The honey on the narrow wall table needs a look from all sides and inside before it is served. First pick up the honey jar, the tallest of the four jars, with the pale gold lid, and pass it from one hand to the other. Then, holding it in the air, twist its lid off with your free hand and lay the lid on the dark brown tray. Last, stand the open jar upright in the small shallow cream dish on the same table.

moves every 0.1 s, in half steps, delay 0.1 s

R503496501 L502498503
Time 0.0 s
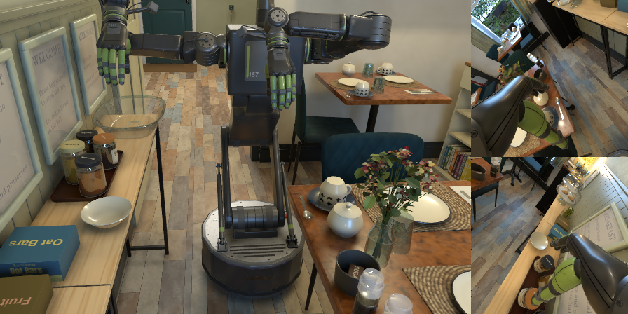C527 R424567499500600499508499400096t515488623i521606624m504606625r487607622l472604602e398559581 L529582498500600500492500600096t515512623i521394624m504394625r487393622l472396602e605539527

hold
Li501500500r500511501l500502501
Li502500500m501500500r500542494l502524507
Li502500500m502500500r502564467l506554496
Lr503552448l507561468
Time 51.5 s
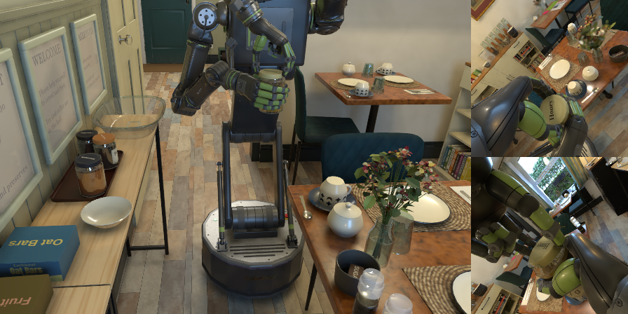C527 R537574497599513495495501400036t517514623i521568624m505562624r488568621l473581609e456613576 L526562497501600498402502520059t515490624i524416625m506416625r491460558l479460553e572504528

L501484502r499499499l500499499
L501478502e493484509
L502476503e495480510
R502496503i499484496r500495499l499497501 L502474503r500499499l500499499e496482509
L504480502e497488507
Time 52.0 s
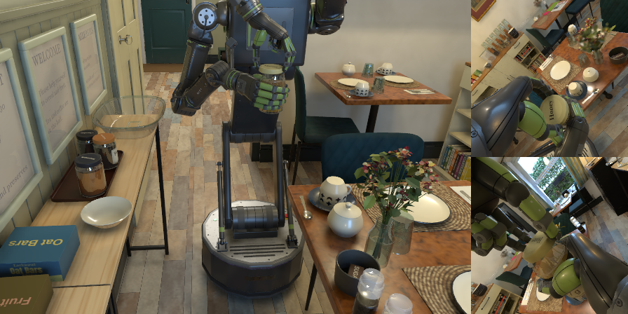C527 R537574497599513495495501400036t517514623i521568624m505562624r488568621l473581609e456612576 L526557497501600498402502520059t515490624i524416625m506416625r490459557l478459552e571500530

hold
Ri500485497l501498500
hold
hold
R505504501498502501500 L509500499500504500500
R512514500 L520504495500510500500
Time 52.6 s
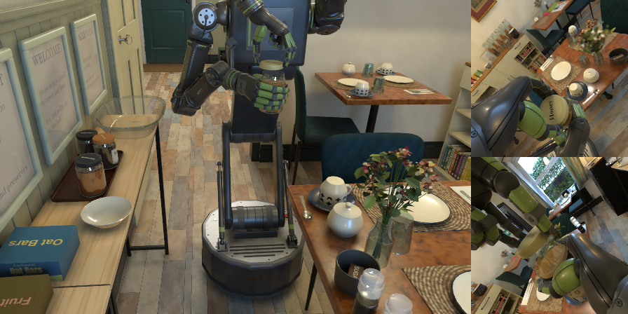C527 R537574497599513495495501400036t517514623i520567623m505562624r487567621l473581609e457613577 L526556497501600498402502521059t515490624i524416625m506416625r490458556l478458551e572499531

R521528497501504502500 L535510488500518500500
R528540492501506502500 L547516481498524501500e558518484
R534552491498508501500 L559520474498530501500e574524484
R538558489498510501500e522506517 L566522470500536500500
R538562489499510503500e510502505 L569522471500538500500
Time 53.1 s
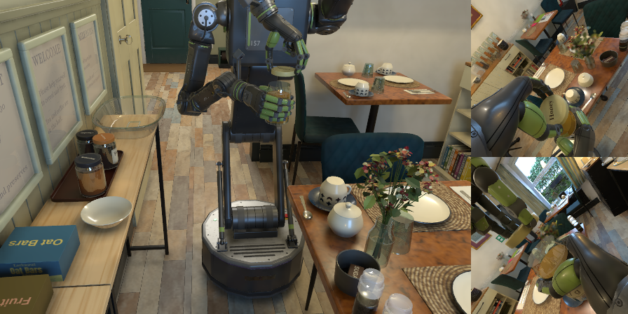C527 R543586494599513489489500401036t517514623i520567623m505562624r487567621l473581609e463615582 L538560491500600497409501542058t515490624i524416625m506416625r490458556l478458551e589502528

R536562490499510503500e511502503 L566522470498538501500
R536562490501510502500e527504507 L566524470497536499500
R536560490501508502500e542506512 L567524472497536499500
R533558492498508501500e543506514 L565528473500536500500
R530556496498508501500 L559532474500536500500
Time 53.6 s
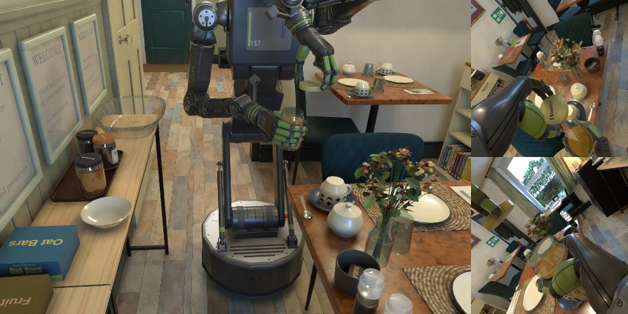C527 R553604490597513481481500402036t517514623i520567623m505562624r487567621l473581609e470616584 L556568482499600496430502571058t515490624i524416625m506416625r490458556l478458551e611506531

R526552501 L550540479498536501500
R518548503501502502500 L541550487498538501500
R513546506501502502500 L531560493498538501500
R511546510i500485497r501494498 L522566498498536501500
R512546512 L521570499500536500500
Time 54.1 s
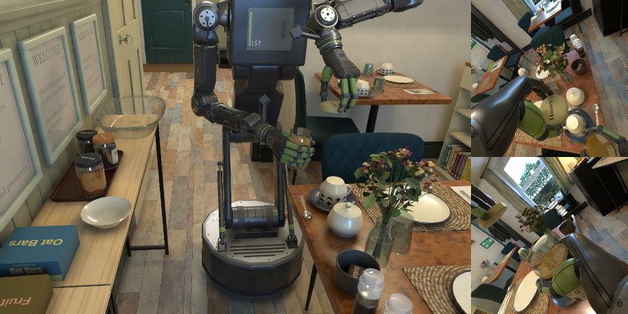C527 R559619490597513478477500403036t517514623i520567623m505562624r487567621l473581609e474616586 L568582477497600497459502591058t515490624i524416625m506416625r490458556l478458551e628516535

R511544510 L521572499500536500500
R512542509 L521572499498536501500
R512542509 L522572501498536501500
R510540508 L522570501498536501500
R507534508 L519570500498532501500e518536510
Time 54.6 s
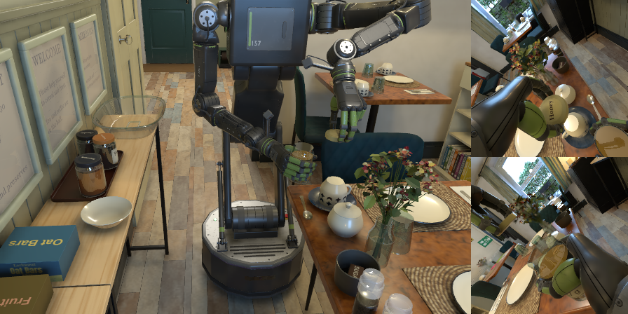C527 R563632492597513478477500403036t517514623i521568624m505562624r488567621l473581609e476616584 L574603476496600498493502600058t515490624i524416625m506416625r490458556l478458551e638528540

R503524505 L514570501497526499500e510530505
R499518503 L509568499497518499500e501538497
R497514502 L504568500500510500500
R497508502 L502562499500504500500
R499506503 L499556503500502500500
